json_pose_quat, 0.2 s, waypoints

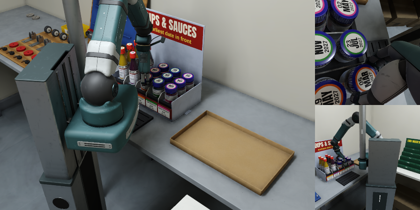R 117 468 145, -7 36 -93, 4 -93 -37, 50, tips 15 14 124, 24 80 126, 6 79 125. Base. Camera 390 -868 963, -14 80 -58, 99 15 -3
{"arm": {"position": [0.117, 0.468, 0.145], "rotation": [0.186, -0.982, -0.028, 0.029], "gripper": 0.050, "thumb": [0.015, 0.014, 0.124], "index": [0.024, 0.080, 0.126], "middle": [0.006, 0.079, 0.125]}, "base": [0.000, 0.000, 0.000]}

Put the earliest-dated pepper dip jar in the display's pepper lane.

{"arm": {"position": [0.117, 0.468, 0.144], "rotation": [0.187, -0.982, -0.027, 0.030], "gripper": 0.066, "thumb": [0.015, 0.004, 0.124], "index": [0.024, 0.090, 0.125], "middle": [0.006, 0.090, 0.125]}}
